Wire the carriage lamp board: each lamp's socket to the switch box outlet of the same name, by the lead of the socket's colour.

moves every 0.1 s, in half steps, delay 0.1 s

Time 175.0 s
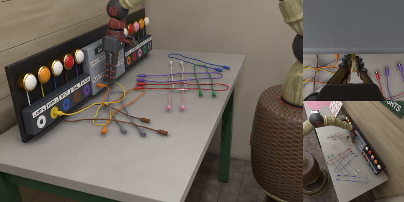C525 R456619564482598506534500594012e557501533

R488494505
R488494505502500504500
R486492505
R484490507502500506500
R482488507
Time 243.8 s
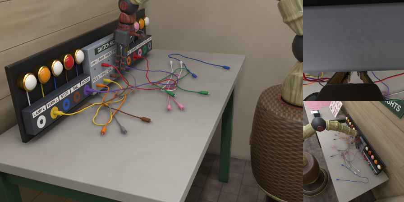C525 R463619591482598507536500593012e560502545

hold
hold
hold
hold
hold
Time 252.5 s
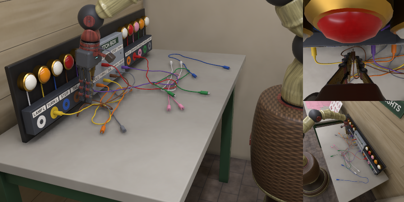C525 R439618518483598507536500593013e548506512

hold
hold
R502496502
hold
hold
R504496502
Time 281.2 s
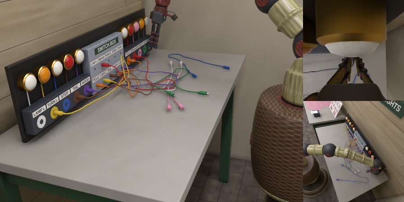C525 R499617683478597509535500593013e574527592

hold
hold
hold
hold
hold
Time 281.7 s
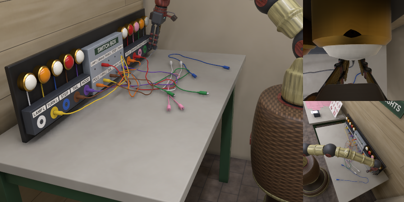C525 R499618683478597508535500594030e573528592

hold
R510478495
R521462487500496500500
R538444464500488500500
R551448437500478500500
R563462405498462498500
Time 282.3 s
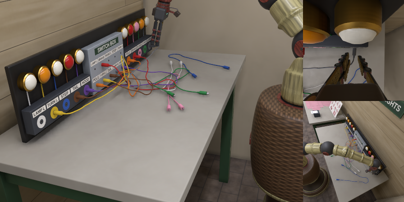C525 R504611679478597507530500595029e576521589

R560482387498450496500
R551502377498440496500
R537504372498434496500
R523502367498428496500
R509498364500424494500
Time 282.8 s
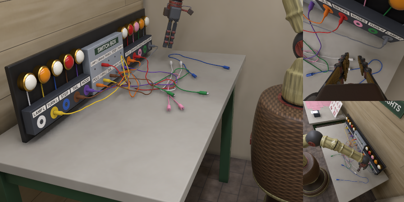C525 R516608649478598497482499598030e587500573

R499500362500422494500
R493498361500420496500
R493500363500420496500
R493498363500420496500
R493498363500418496500
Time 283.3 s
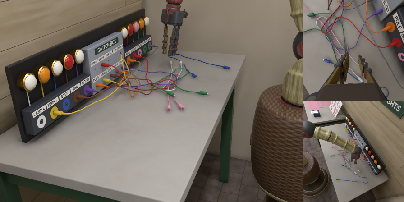C525 R516609615488598487424499565030e588491558

R493498363500418498500
R495500364502420498500
R497500364502422500500
R501506364502422500500
R505510368500424500500
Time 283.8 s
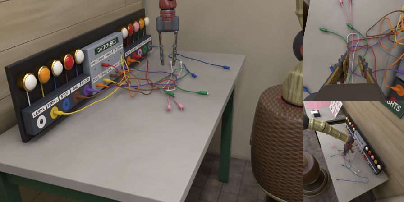C525 R514609581500599485400499499030e587485542

R509516374500428500500
R510518384500434500500
R511518406500448500500
R507516434500462500500
R504510464500480500500
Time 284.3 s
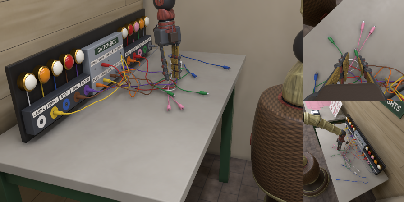C525 R516614552508599489416501446030e589482528

R503502486498492502500
Re488496505
hold
R502498502500500500500
hold
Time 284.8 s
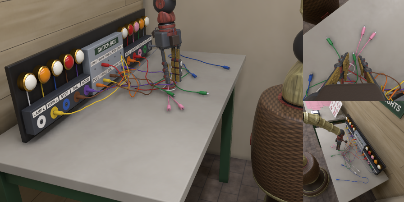C525 R516615549508599489420500441030e588482527

R502496500
hold
hold
R502498502
R502498504
hold
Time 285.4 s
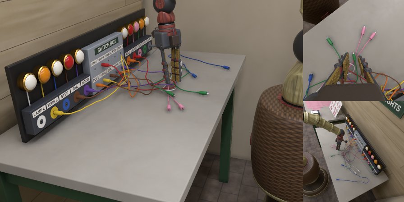C525 R516615549508599489420500440030e588482526

hold
hold
R515502489500490500490
R527512477500480500500
R538526468500474500500
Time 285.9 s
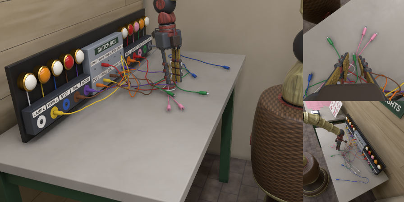C525 R517616548509599489422500437030e588482526

R538540468500474500500
R523548479500482500500
R508550494
R494538508
R483522515
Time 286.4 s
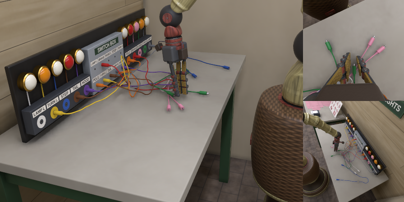C525 R523627542510599491433500426020e587484525

R477504521
R477500523
R475498527
R475498527
R475498525
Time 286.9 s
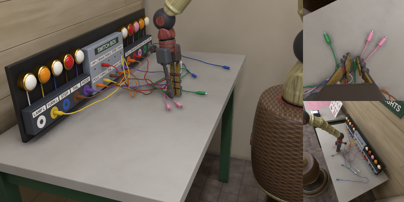C525 R516629548510599491433500426020e581487528

R479498521
R487498513
R498500506
hold
hold
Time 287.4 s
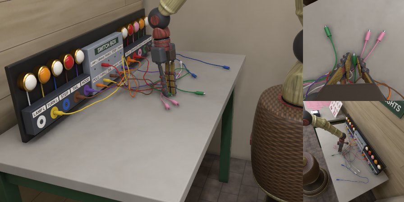C525 R512629551510599491433500426020e578489530

hold
R496500506
R487500511
R483500515
R485502513
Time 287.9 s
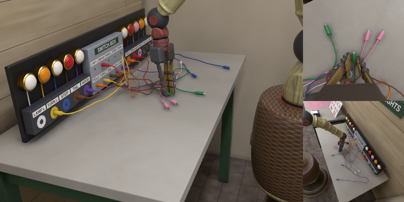C525 R511629552510599491433500426020e576490531

R492502508
hold
R500502502500502500488
hold
hold
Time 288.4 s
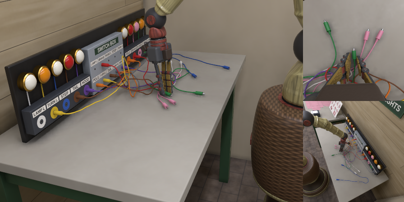C525 R509629554510599490432500426019e575491532

R502500502502500500500
hold
hold
R504500500
hold
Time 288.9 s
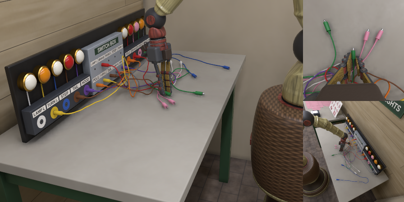C525 R509629554510599490432500426013e575491532

hold
hold
R504482500
R504460500
R504436500
R502424502500502500500
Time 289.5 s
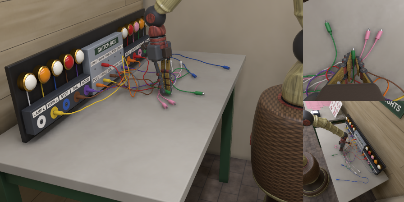C525 R509626554510599491432500426012e577489531

R495420510498518500500
R489424521498536500500
R480444535498556498500
R474468545498572498500
R469482546496580500500
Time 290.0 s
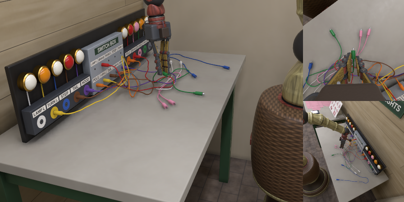C525 R506609558508599488417500444012e583484531

R469484548496580500500
R471480547498580502500
R471482547498582502500
R471482547498582502500
R469482548498580502500
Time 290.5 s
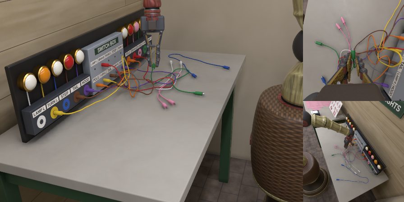C525 R498605570498599483401500513012e581486537

R469484548498580502500
R469482548498582502500
R469480546498582502500
R471482547500580502500
R471482549500580504500
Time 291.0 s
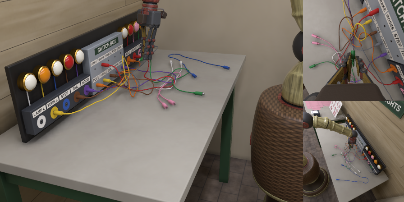C525 R490601582486598487434500575012e580487541

R469482548500582504500
R469480546500582504500
R469482546500580504500
R467490546500576504500
R466502544500570502500
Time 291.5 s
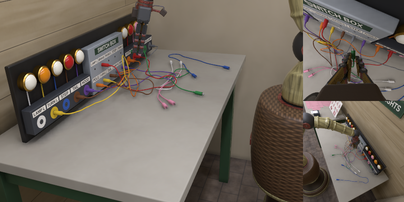C525 R482597595478598500500500600012e579488543

R468520532502548502500
R475532519502524502500
R488526507
R496508504
R502498500
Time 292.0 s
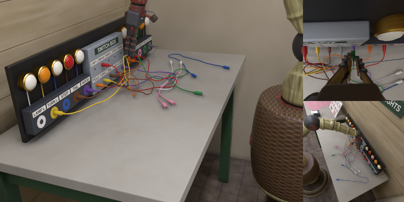C525 R474603602479597508536500593012e572493546

hold
hold
hold
hold
hold
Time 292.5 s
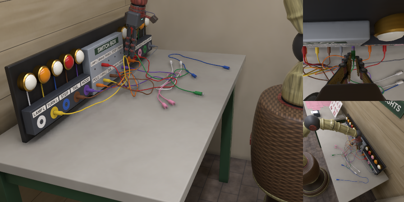C525 R474603602479597508535500594012e572493546

R502496498
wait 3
R496496502
R492496502498502500500
R490498503
R492498504
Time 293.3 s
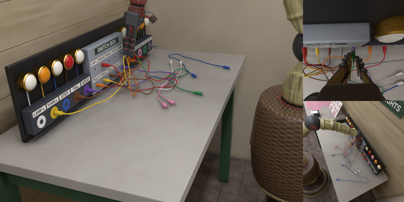C525 R473603603479597508536500593012e571494547

R494496504
R494494502
R494494502
R492494504
R488492503502500504500
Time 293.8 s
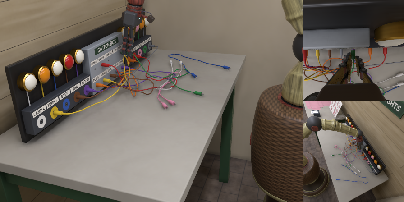C525 R471603603480598507536501593012e569495548

R486492505
R484490505
R482488507504500506500
R482486507
R482484507504500508500
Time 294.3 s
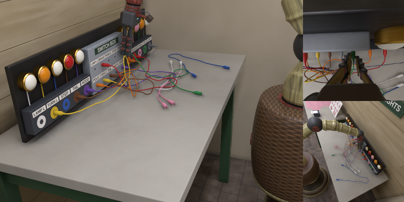C525 R469603604479598507536501593013e568496548

R479482509
R476482509503500510500
R476484509
hold
R484488505504500506500
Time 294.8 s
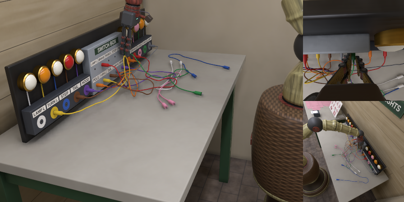C525 R469603604479597507536501593013e567497549

R490490503
R496492502502500504500
R502494498502502502500
R508496496
R510498495500500500500
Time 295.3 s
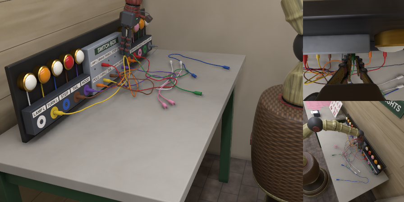C525 R469603604479597508536500593012e567497548

hold
R510498495
hold
hold
R506498496498500498517
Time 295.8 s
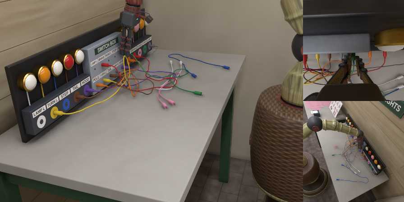C525 R469603604478597509536500593012e569495547

R502498498
hold
hold
hold
hold
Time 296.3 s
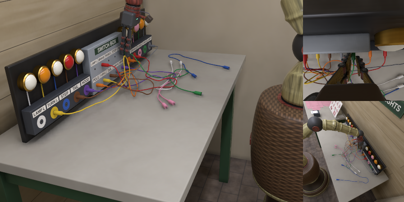C525 R469603604479597508536501593019e568496548

R500498500
hold
hold
hold
R510482497
R522468495500502500500
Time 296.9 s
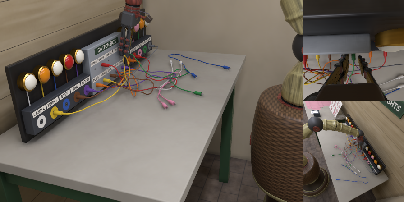C525 R469603604479597508536501593030e568496548

R548454501500510500500
R571458514500520498500
R590482535498532498500
R599512553498544496500
R601532565496550496500
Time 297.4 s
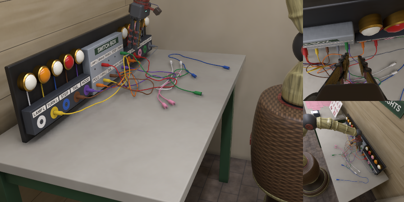C525 R482595607480597510548500588030e577489545

R596534571498554496500
R590534579498556496500
R579536588498558496500
R565536600496562498500
R553538605496562498500
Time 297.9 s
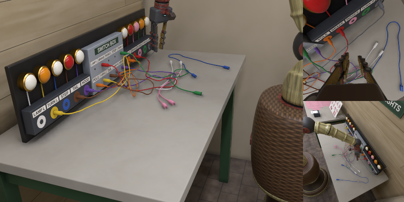C525 R506605626489598515583501555030e583490552

R547534601496560498500
R545530593498554498500
R540522570500544498500
R534514548500530500500
R521504523500516500500
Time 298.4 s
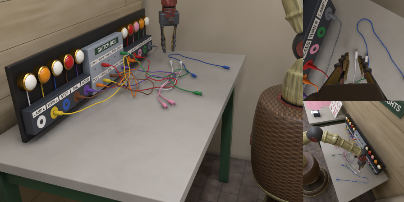C525 R518614650498599514600500509030e581500568

R510498509502508500500
hold
hold
hold
hold
